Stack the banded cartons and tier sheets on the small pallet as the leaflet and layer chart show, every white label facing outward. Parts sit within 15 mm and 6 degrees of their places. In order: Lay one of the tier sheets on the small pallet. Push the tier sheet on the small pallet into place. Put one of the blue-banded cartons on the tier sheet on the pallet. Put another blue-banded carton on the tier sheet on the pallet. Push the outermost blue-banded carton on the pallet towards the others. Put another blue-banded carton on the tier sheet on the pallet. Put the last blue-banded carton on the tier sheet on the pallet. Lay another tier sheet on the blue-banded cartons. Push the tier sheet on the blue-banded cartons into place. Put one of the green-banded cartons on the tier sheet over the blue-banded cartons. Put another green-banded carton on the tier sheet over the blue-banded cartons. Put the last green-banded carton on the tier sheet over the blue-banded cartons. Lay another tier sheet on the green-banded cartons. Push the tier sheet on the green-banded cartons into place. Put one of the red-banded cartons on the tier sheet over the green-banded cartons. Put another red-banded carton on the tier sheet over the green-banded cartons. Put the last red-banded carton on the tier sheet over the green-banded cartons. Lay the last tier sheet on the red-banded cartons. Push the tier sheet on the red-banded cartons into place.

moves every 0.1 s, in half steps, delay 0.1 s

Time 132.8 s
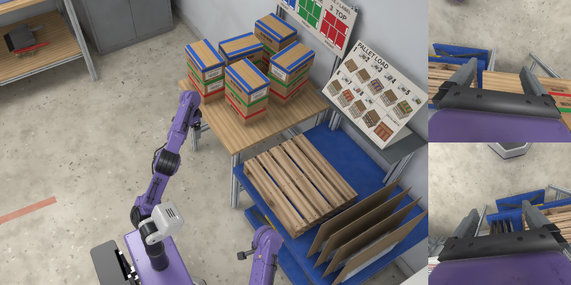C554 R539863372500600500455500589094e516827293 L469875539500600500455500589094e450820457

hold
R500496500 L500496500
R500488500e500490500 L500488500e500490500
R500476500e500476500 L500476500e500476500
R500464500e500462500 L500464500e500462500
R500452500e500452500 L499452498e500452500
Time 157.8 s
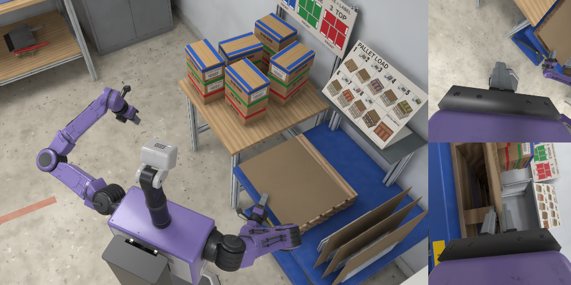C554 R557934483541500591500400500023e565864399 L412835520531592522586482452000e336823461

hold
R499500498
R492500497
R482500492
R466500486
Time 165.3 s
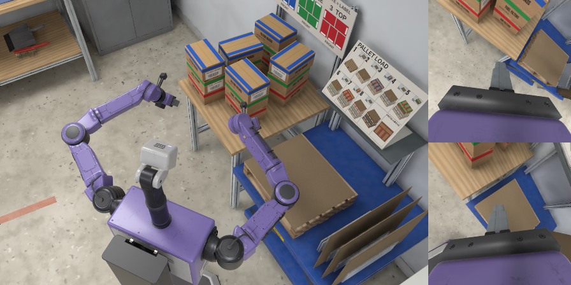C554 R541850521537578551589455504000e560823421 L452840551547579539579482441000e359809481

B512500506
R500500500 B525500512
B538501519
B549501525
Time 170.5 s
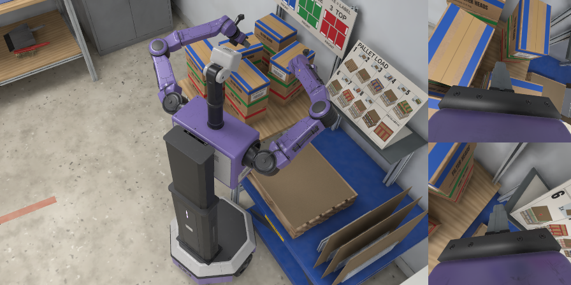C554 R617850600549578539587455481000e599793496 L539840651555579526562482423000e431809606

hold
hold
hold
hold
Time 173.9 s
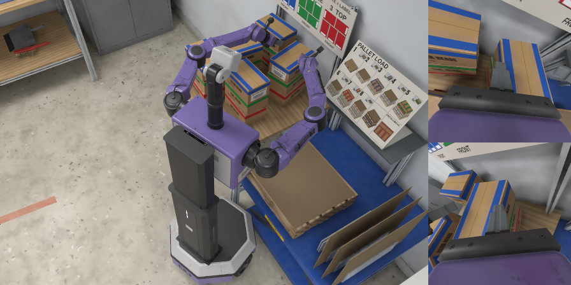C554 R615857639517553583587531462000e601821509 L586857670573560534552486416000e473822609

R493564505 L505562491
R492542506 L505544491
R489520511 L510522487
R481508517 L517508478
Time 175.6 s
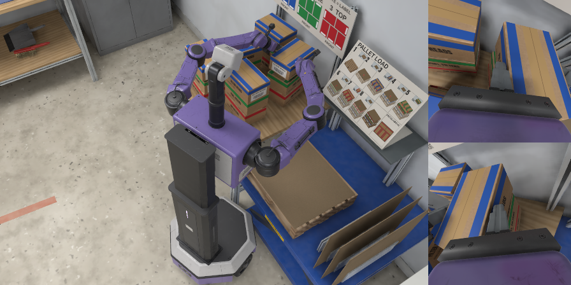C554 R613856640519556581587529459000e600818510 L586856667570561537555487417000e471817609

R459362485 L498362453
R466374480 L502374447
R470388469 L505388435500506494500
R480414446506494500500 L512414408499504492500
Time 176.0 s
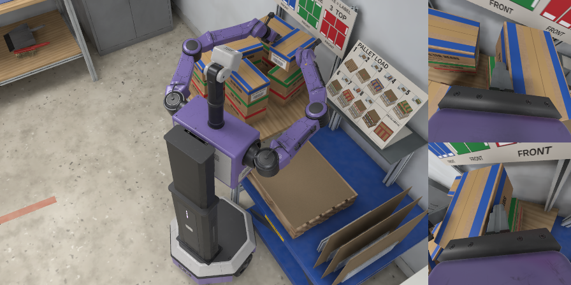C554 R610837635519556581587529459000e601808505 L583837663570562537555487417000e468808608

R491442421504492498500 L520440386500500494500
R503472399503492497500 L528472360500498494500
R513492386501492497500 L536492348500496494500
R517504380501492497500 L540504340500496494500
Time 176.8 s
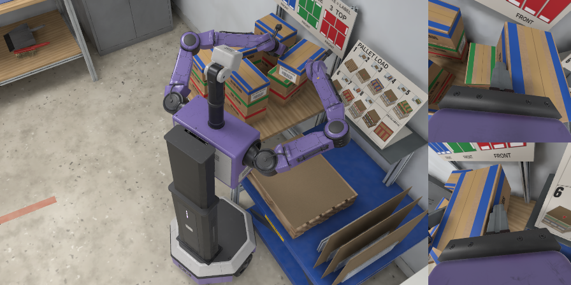C554 R618834601520557579589524460000e615805471 L589834626565562544563487423000e469795602

R494496450502494499500 L519494421
R486492478 L513488449
L511486469500506494500
hold
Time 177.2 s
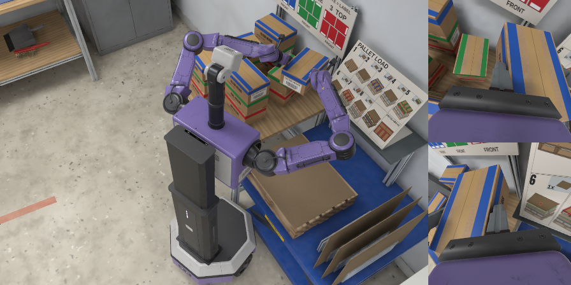C554 R621836591521558579589522461000e616807464 L591836616565561545565487425000e472794600

hold
hold
hold
B497500500
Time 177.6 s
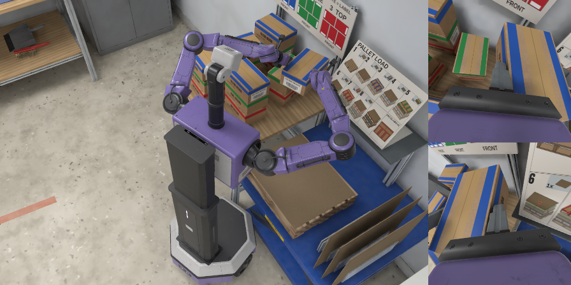C554 R621836591521559578589522460000e616807464 L591836616564562545565487425000e472794600

B488500500
L507480480 B475500499
B462500494
B451501490
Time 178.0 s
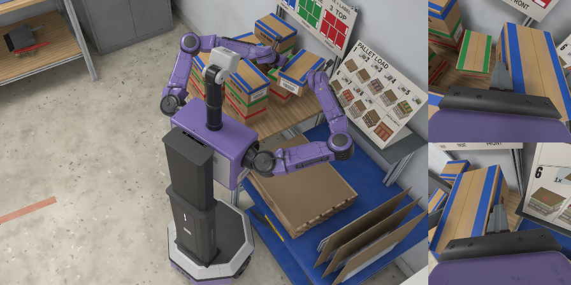C554 R614837589519559578590522462000e611807460 L584837613563562546566487426000e464794593

B442502490
B435502491
B432502494
B433502496
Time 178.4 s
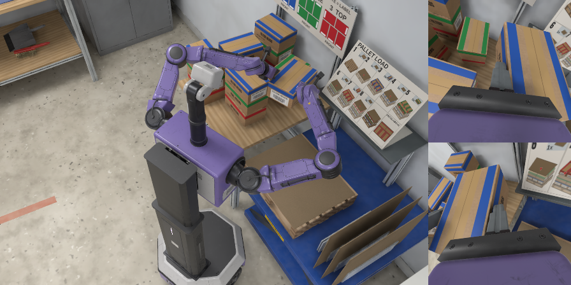C554 R599836565520559578589522461000e595807438 L569836590564562546566487426000e450794573

B437502497
B443502498
B452502500
B463502501
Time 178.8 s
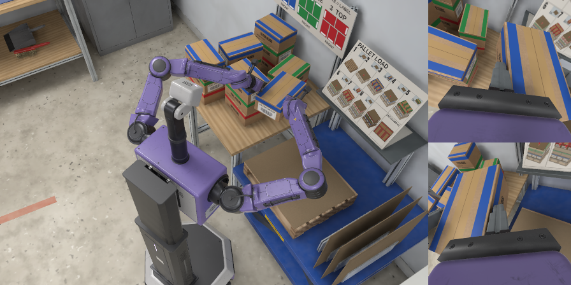C554 R584835546521559578589522460000e579807419 L554836571565562545565487425000e435794555

B476502502
B489502503
hold
hold
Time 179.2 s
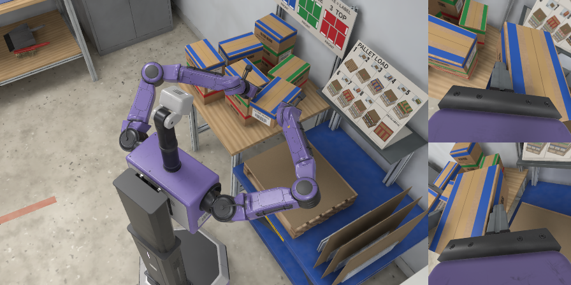C554 R580836542521559578589522460000e575807415 L550836566564562545565487425000e431794551

hold
hold
hold
B500500500
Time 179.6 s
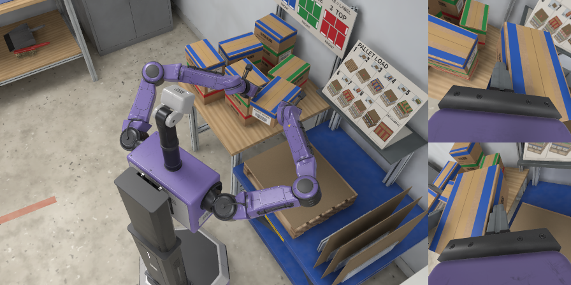C554 R580836542521559578589522460000e575807415 L550836567564562545565487425000e431794551

hold
hold
hold
hold
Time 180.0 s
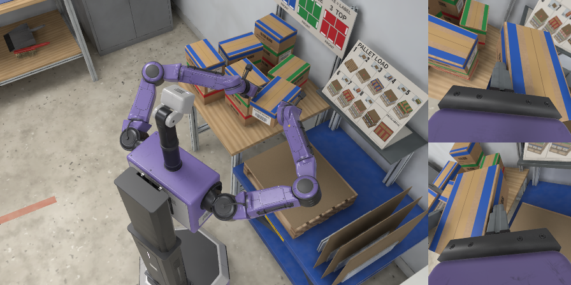C554 R580836542520559578589522460000e575807415 L550836567564562545565487425000e431794551

R480486493 L512484471501508493500
R485492480506498500500 L518490460501510493500
R494504455504504500500 L530502438501514493500
R503514429504512498500 L541510416501520493500
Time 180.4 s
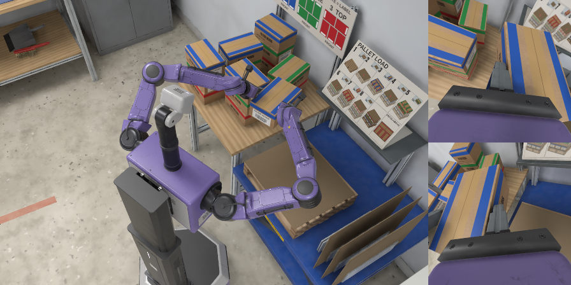C554 R581837539522559578589521459000e576807412 L551837565565562544564487424000e432794550

R511524402504516498500 L552520392500524494500
R517530385503520497500 L560526378499526492500
R520534377501522497500 L565532369499528492500
R521536374499524498500 L566534366499528492500
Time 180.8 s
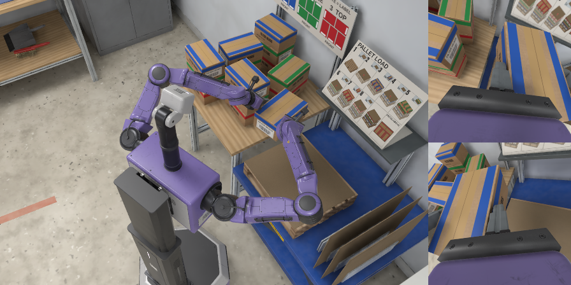C554 R586844520534559574582519447000e575813396 L559844549569562537556487418000e440796548

R521538374499524498500 L565534365500530494500
R520540377499524498500 L565534365499530492500
R519542379499524498500 L563536365499530492500
R520546386499522498500 L561540371499528492500
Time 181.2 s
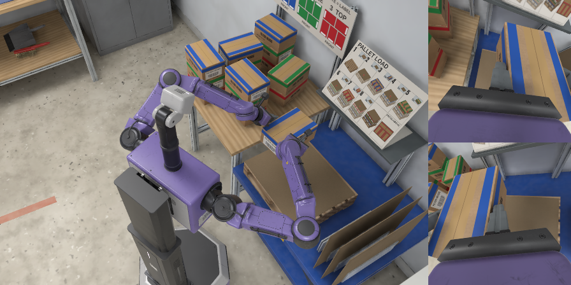C554 R591851501545560566574516435000e572820383 L568852533573562529546487412000e449799545

R513556406500518500500 L552550385499526492500
R507568428502514499500 L541562405499522492500
R498582460 L526576433
R491594484 L515590453
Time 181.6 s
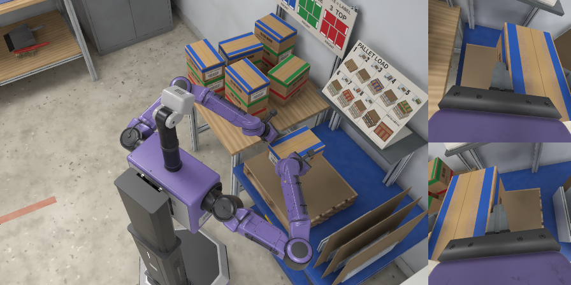C554 R596864483555560558564514425000e564833367 L576865517576561521536487408000e461807539

R486602502503496501500 L507598469
R484606509 L504602474498508494500
R483606511 L503604477
R481604512 L503602475
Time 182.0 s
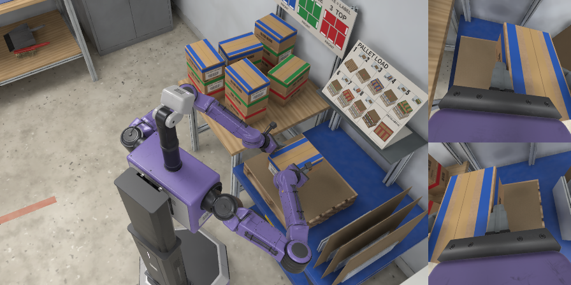C554 R597884482556560557563513424000e565834368 L577884516576561521536488407000e465818539

R481594512 L503594475
R481582512 L503582475e514562492
R481558512e520492533 L503558475e510546492
R481536512e513496525 L503534477
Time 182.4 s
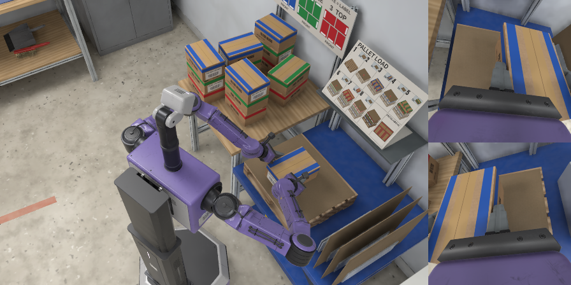C554 R596901482556560557563513424000e569832375 L577901516576561521536488407000e467829538

R482512514e507502512 L503512477
R482496514
hold
L505484476
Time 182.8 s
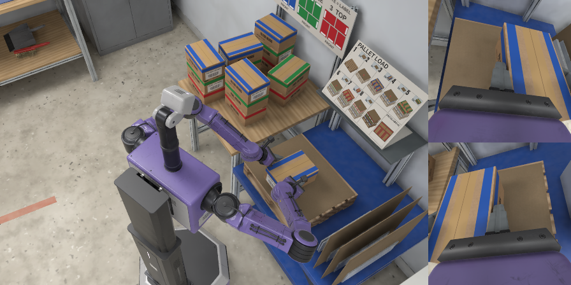C554 R596904482556561557563513424000e570832376 L577904516576561521535488407000e468831537

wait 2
R485492517 L506492478
R485502517 L507502480
R486516519 L507516480
R488526518 L509526479
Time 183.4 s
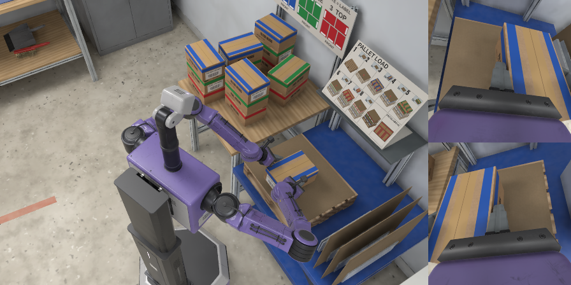C554 R596906482556561557563513424000e571832378 L577906516576562521535488407000e468833537

R488528518 L508528477
R485526515 L505526476
R483520516 L505520476
R483516516 L505516476
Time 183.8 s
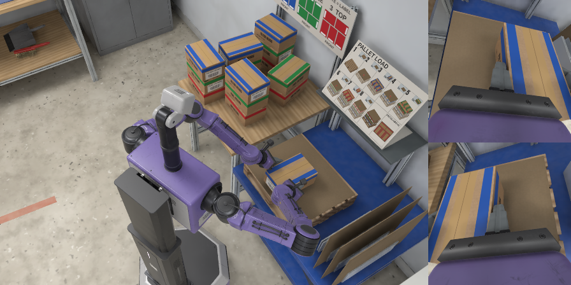C554 R596913482556561557563513424000e573832382 L577913516576561521535488407000e469838536

R485512515 L505512476
R485510517 L505510476
R487508516 L506506474
R490506517 L509502475
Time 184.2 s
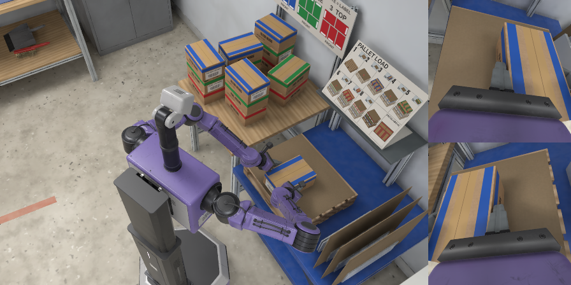C554 R596916482556560557563513424000e574832385 L576917516577560521535488407000e469841535

L510502476
hold
hold
R496504506 L503502486
